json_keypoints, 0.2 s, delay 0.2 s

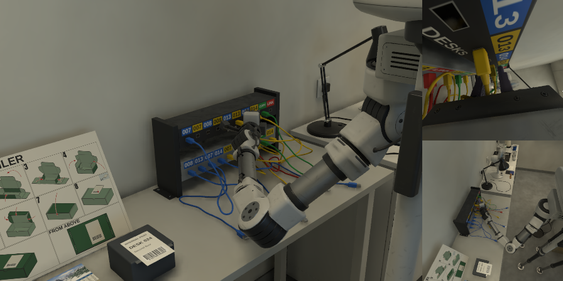R 819 -195 945, 58 -81 0, 0 0 100, 24. Camera -183 848 1457, 71 -60 -38, -65 -76 -3
{"arm": {"points": [749.2, -97.5, 945.4, 819.3, -194.9, 923.3, 819.2, -195.0, 967.2]}}

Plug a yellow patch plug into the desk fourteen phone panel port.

{"arm": {"points": [736.3, -86.2, 951.5, 806.1, -183.8, 929.3, 806.0, -183.9, 973.3]}}
